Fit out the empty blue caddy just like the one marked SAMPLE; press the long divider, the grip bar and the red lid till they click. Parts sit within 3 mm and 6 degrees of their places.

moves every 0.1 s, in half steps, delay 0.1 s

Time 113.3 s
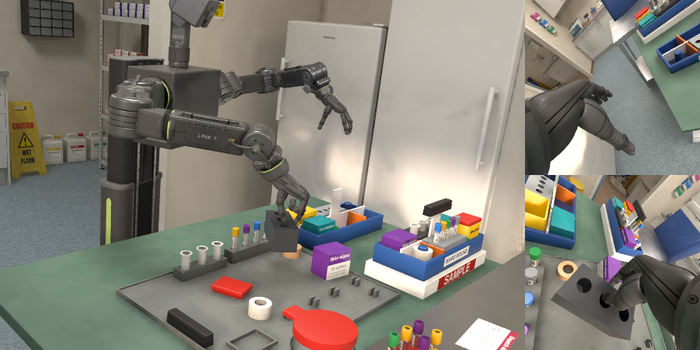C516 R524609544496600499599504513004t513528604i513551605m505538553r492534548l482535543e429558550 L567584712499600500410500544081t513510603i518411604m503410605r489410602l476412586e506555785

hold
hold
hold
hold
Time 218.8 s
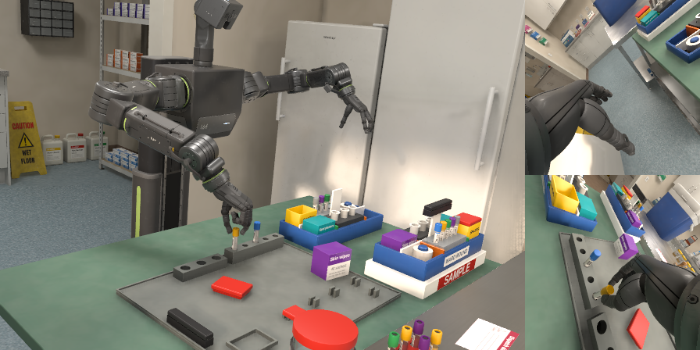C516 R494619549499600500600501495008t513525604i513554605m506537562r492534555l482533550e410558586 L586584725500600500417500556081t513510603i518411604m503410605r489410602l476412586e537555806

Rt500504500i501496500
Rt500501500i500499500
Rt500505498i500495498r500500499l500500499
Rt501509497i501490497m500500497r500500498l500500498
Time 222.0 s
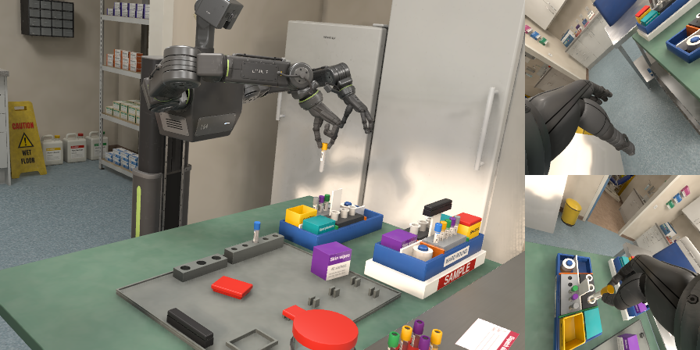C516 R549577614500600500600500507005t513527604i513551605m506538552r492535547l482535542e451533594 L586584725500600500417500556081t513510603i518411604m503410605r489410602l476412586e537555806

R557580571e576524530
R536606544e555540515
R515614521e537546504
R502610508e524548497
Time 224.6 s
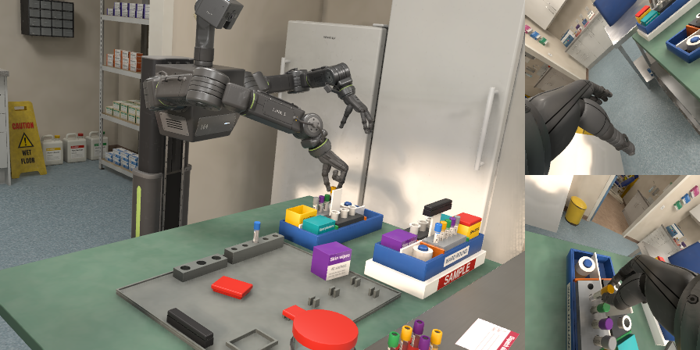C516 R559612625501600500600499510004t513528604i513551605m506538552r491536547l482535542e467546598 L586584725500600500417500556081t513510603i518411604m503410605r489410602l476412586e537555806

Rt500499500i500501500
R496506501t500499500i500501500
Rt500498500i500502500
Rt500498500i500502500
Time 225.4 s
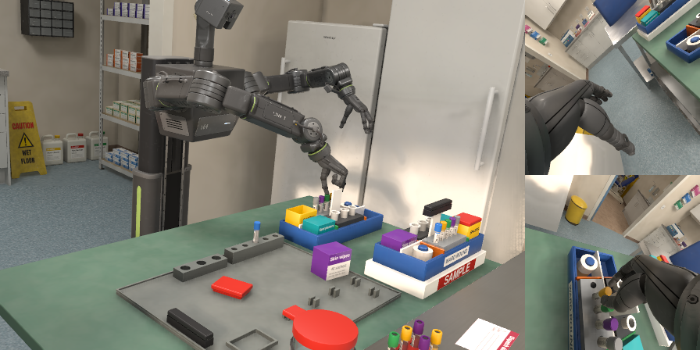C516 R559614625501600500600498509012t513523604i513556605m506537554r491536547l481535543e468547598 L586584725500600500417500556081t513510603i518411604m503410605r489410602l476412586e537555806

Rm500500505r500499506l501499505
Rm500500502l501500503
Rt500499500i500501500m500500502r500499504l500500502
R498484499t500495500i500504500m499500502r500500502l500500501
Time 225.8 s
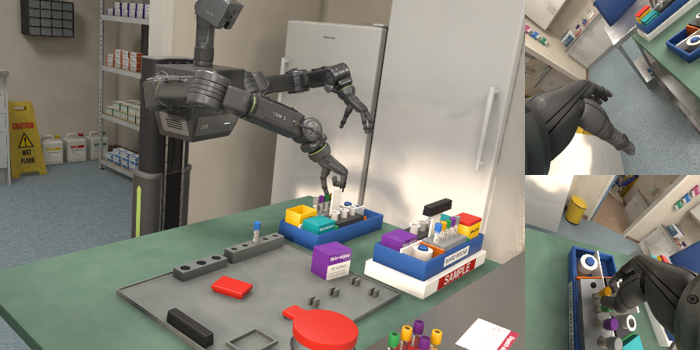C516 R559614625501600500600498509012t513522604i513557605m506537559r491534554l482534548e468547598 L586584725500600500417500556081t513510603i518411604m503410605r489410602l476412586e537555806

R495460497l500499502
R482438482500502500500m500500502
R461430460500508500500m500500502e455464482
R438440433500514500500e431462473
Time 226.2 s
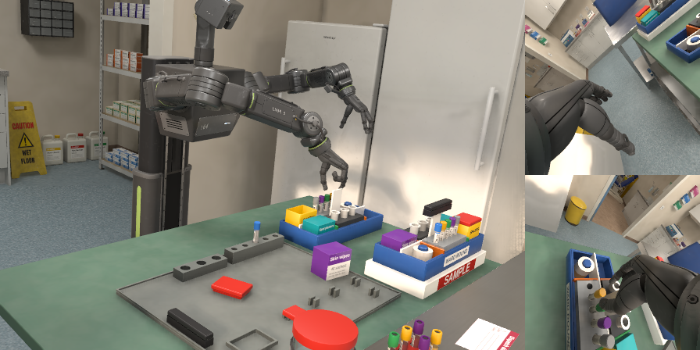C516 R557607623501600500600499508019t513518604i513561605m505537561r491534555l482533550e465544597 L586584725500600500417500556081t513510603i518411604m503410605r489410602l476412586e537555806

R422462413501520502500e414476465
R412482401501524502500e406488464
R406496395501526502500
R405502393501526502500
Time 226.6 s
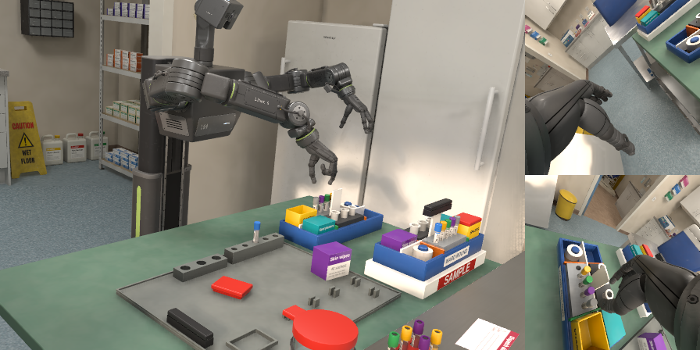C516 R547602611501600500600499499019t513517604i513561605m505537562r491534555l482533550e455541593 L586584725500600500417500556081t513510603i518411604m503410605r489410602l476412586e537555806

R405506393501524502500
R406506395501524502500e404514479
R403508393499524502500e406512484
R404508395499526502500
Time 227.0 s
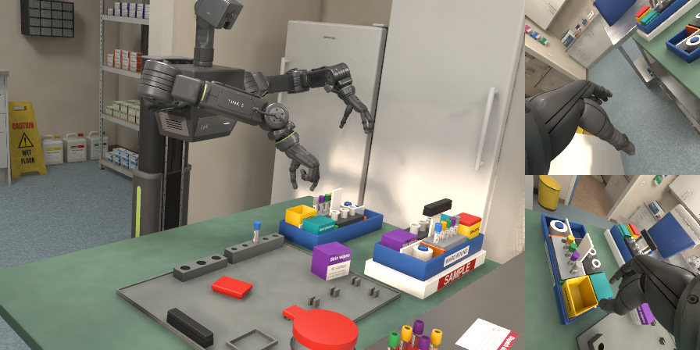C516 R532604592501600500599500484019t513517604i513561605m505537562r491534555l482533550e435543587 L586584725500600500417500556081t513510603i518411604m503410605r489410602l476412586e537555806

R405506393498526501500
R406506397500524500500
R409506398500524500500
R416508406501522502500
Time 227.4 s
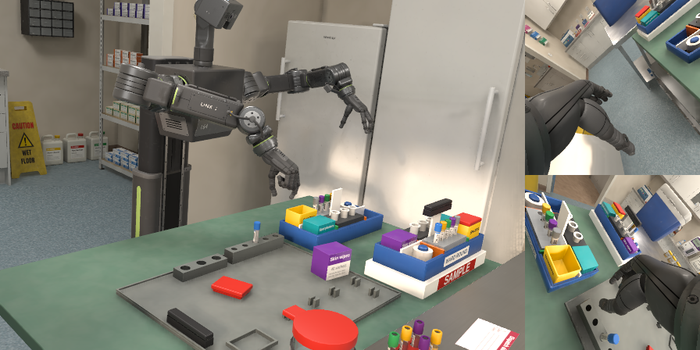C516 R519604578501600500596499473019t513517604i513561605m505537562r491534555l482533550e424545586 L586584725500600500417500556081t513510603i518411604m503410605r489410602l476412586e537555806

R424510414499520502500
R438516433499516502500e459514504
R457524452498512501500e473516502
R472524471
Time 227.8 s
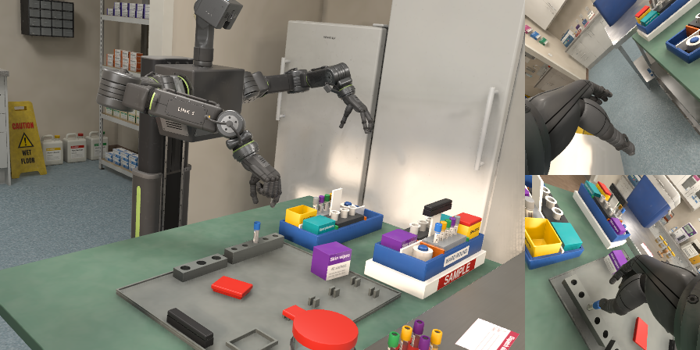C516 R508606565500600500593500463019t513517604i513561605m505537562r491534555l482533550e414549586 L586584725500600500417500556081t513510603i518411604m503410605r489410602l476412586e537555806

R485518486500504500500
hold
hold
hold
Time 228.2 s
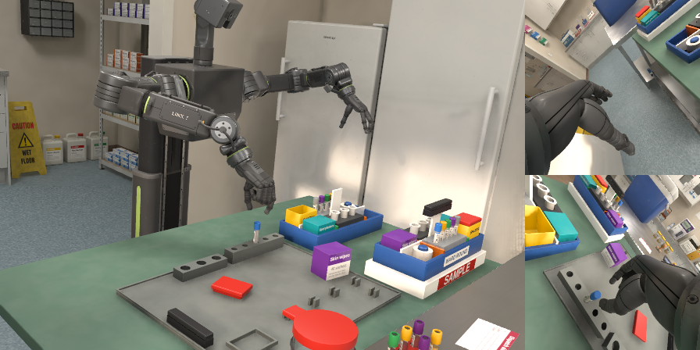C516 R506609562500600500592500461019t513517604i513561605m505537562r491534555l482533550e412551586 L586584725500600500417500556081t513510603i518411604m503410605r489410602l476412586e537555806

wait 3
R499500502
hold
hold
R499498502
hold
hold
R499516502
R499534502
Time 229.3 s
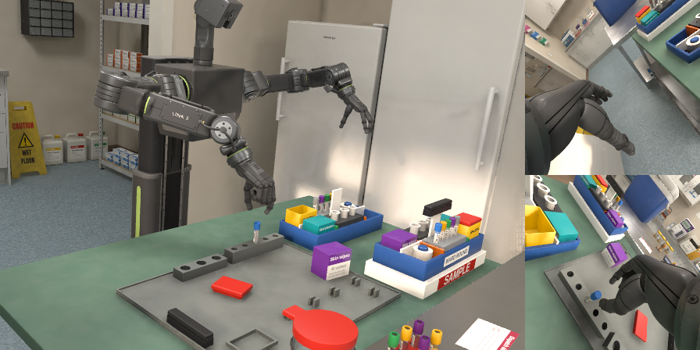C516 R506610562500600500592500461019t513517604i513561605m505537562r491534555l482533550e412551586 L586584725500600500417500556081t513510603i518411604m503410605r489410602l476412586e537555806

R499546502
R499548502t500502500i500497500
R498542501t500505500i500495500
R498532501
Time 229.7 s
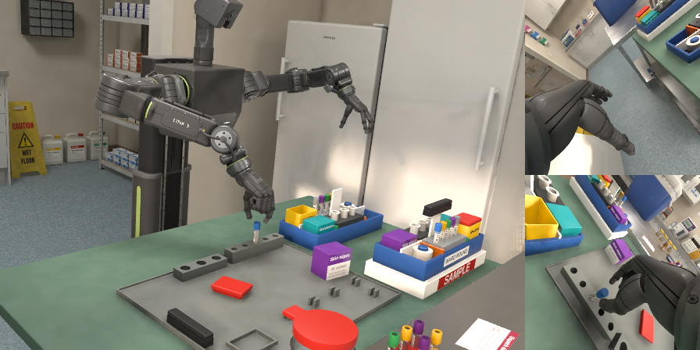C516 R506616563500600500592500461017t513518604i513560605m505537562r491534555l482533550e413552586 L586584725500600500417500556081t513510603i518411604m503410605r489410602l476412586e537555806

Rt500504500i500495500
Rt500503500i500495500
Rt500503500i500495500
Rt500503500i500495500
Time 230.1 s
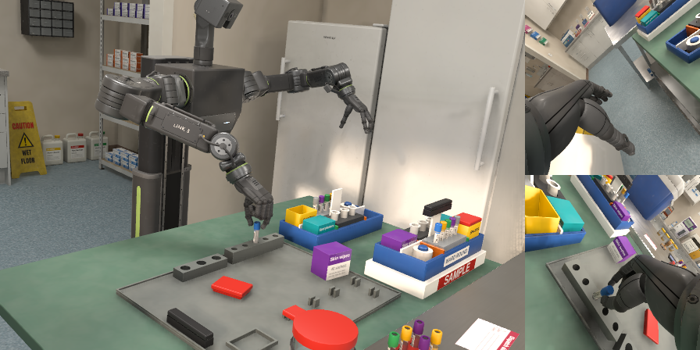C516 R506619563500600500592500461009t513523604i513554606m505537562r491534555l482533550e414554586 L586584725500600500417500556081t513510603i518411604m503410605r489410602l476412586e537555806

R498500501t500503500i500494500
Rt500504500i501494500
Rt500503499i501496498
Rt500508498i501492497m500500498r500500498l501501498
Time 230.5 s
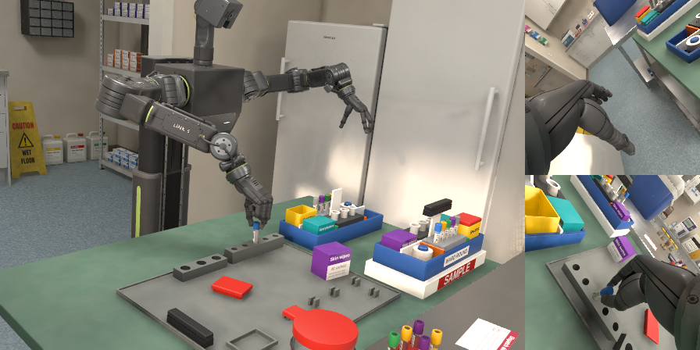C516 R506619563500600500592500461006t513524605i513550606m505537562r491534555l482533550e414554586 L586584725500600500417500556081t513510603i518411604m503410605r489410602l476412586e537555806

Rt501512496i502489495m500500497
Rr500500497
Rt502513496i502489496m500500497l501500498
Rr500500498
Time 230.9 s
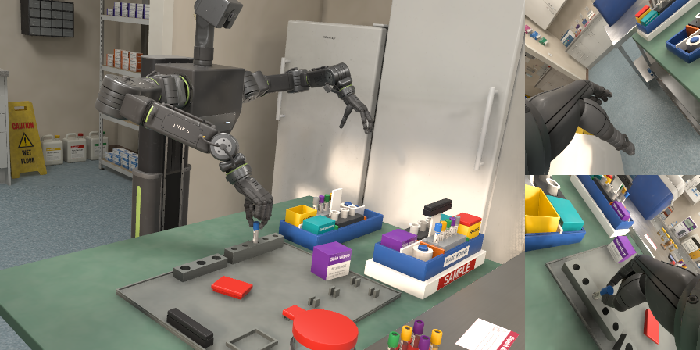C516 R506619562500600500592500461005t512526604i514549605m505537559r491534553l482534548e414554586 L586584725500600500417500556081t513510603i518411604m503410605r489410602l476412586e537555806

R499494502m500500497r500500498l500500498
R499472502
R499444502t502512497m500500497r500500498l500500498
R498410501
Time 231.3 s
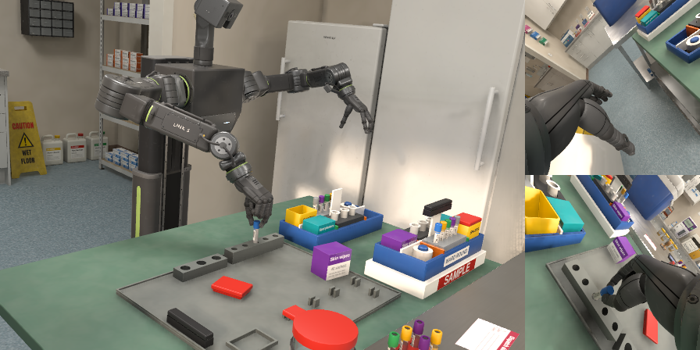C516 R506618563500600500592500461005t513526604i514549605m505537556r492534551l482534546e414553586 L586584725500600500417500556081t513510603i518411604m503410605r489410602l476412586e537555806

R499384502m500500498r500501498l500501498e485470507
R502370506e493464506
R508366512500498500500m500501498r500501498e500460506
R515378523e512458505
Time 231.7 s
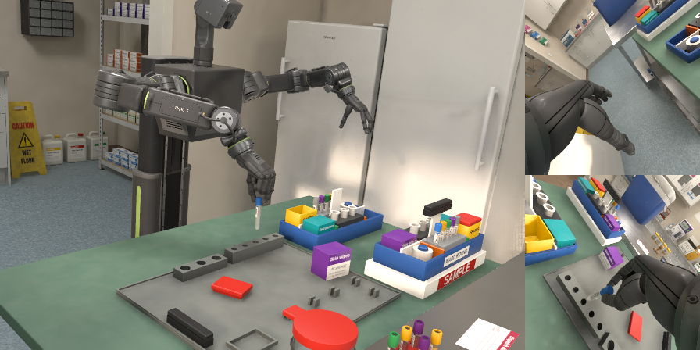C516 R506601563500600500592500461005t513526604i514550605m505537554r492535549l482534544e412550587 L586584725500600500417500556081t513510603i518411604m503410605r489410602l476412586e537555806

R523398529500496500500e520464503
R527422534e521470502
R527444534500496500500e525476501
R520466525
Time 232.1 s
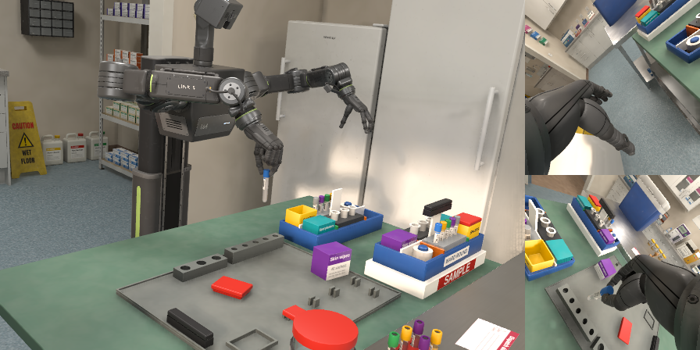C516 R510586567500600500593500462005t513526604i514550605m505538553r492535548l482535544e413544587 L586584725500600500417500556081t513510603i518411604m503410605r489410602l476412586e537555806

R511482516
hold
hold
hold
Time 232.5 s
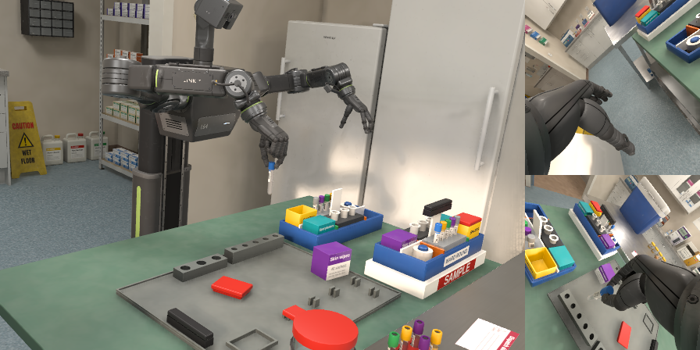C516 R512583569500600500593500463005t513526604i514550605m505538553r492535548l482534544e416542587 L586584725500600500417500556081t513510603i518411604m503410605r489410602l476412586e537555806

B500500501
B499500508
B497501522
B494502539
B491503554
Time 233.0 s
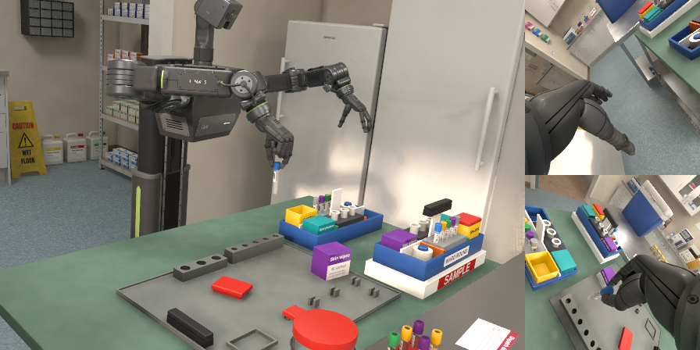C516 R519583574500600500595500468005t513526604i514550605m505538553r492535548l482534544e422542587 L585584733500600500414500551081t513510603i518411604m503410605r489410602l476412586e531555812

R498496507 B490504565
B489504572
B489504575
B489503573
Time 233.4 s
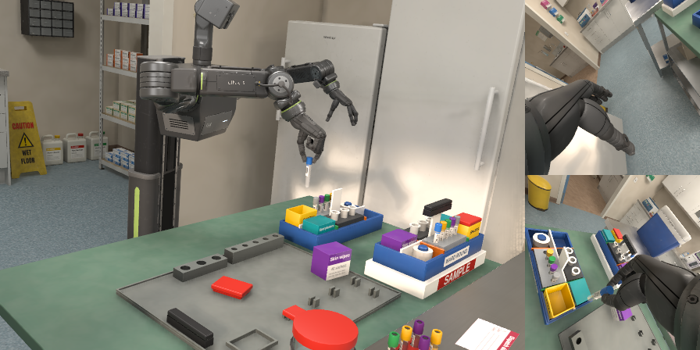C516 R540583593500600500599500485005t513526604i514550605m505538553r492535548l482534544e438542588 L577584761500600500407500536081t513510603i518411604m503410605r489410602l476412586e514555827

B490503567
B491503558
B493502545
B495501530
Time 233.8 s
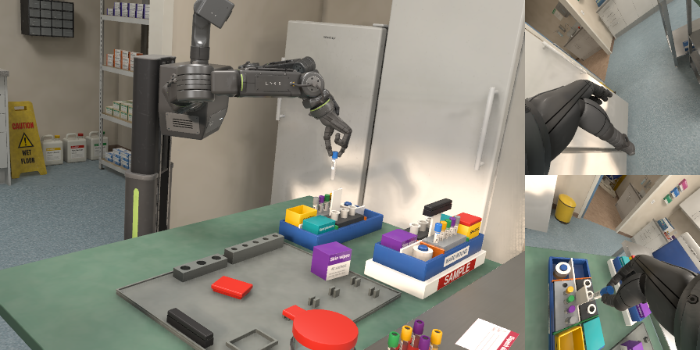C516 R557583616500600500600500503005t513526604i514550605m505538553r492535548l482535544e460542593 L564584788500600500402500519081t513510603i518411604m503410605r489410602l476412586e488555842

hold
Rt503512496r500501499l500501499
hold
hold
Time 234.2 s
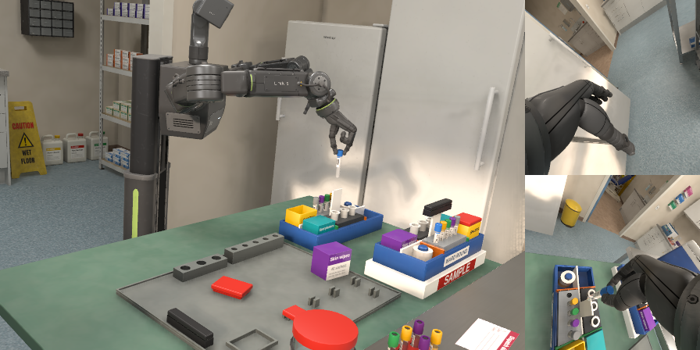C516 R561583620500600500600500507005t514526604i514550605m505538553r492536547l482535543e466542596 L560584793500600500401500515081t513510603i518411604m503410605r489410602l476412586e481555845

hold
hold
R504506522500498500500
R512522540500496500500
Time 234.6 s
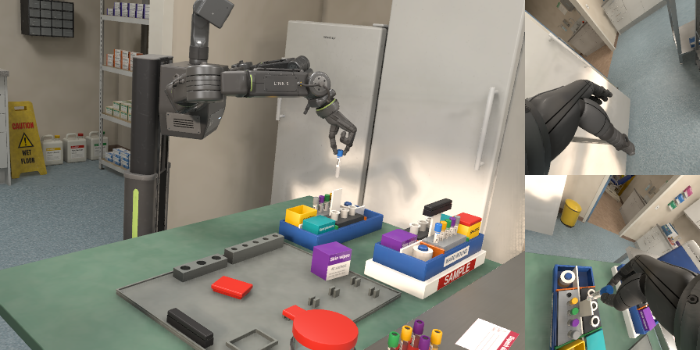C516 R560583621500600500600500507005t514526604i514550605m505538553r492536547l481535543e466542595 L560584793500600500401500515081t513510603i518411604m503410605r489410602l476412586e481555845

R515550550500494500500
R514576546
R507592531
R501594518
